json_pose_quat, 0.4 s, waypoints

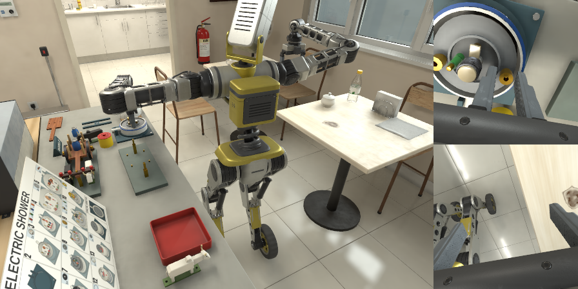R 287 -404 241, 0 0 -100, 0 -100 0, 110. L 266 463 69, 0 0 -100, -99 -12 0, 25. Base. Camera -966 478 697, 79 -28 -54, -34 -94 -1
{"right": {"position": [0.287, -0.404, 0.241], "rotation": [0.000, -1.000, 0.000, 0.000], "gripper": 0.110}, "left": {"position": [0.266, 0.463, 0.069], "rotation": [0.002, 0.750, -0.662, -0.001], "gripper": 0.025}, "base": [0.000, 0.000, 0.000]}

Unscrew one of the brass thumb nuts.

{"right": {"position": [0.287, -0.404, 0.242]}, "left": {"position": [0.266, 0.464, 0.068], "rotation": [0.002, 0.882, -0.471, 0.000], "gripper": 0.000}}
